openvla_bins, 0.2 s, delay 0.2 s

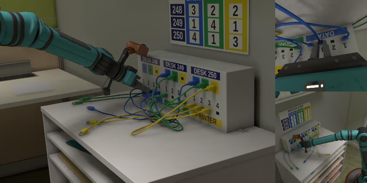R 30 -8 1600, 74 45 49, -46 -18 87, 13. Camera 436, -6 -97 -24

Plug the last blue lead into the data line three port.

129 128 128 128 128 128 0
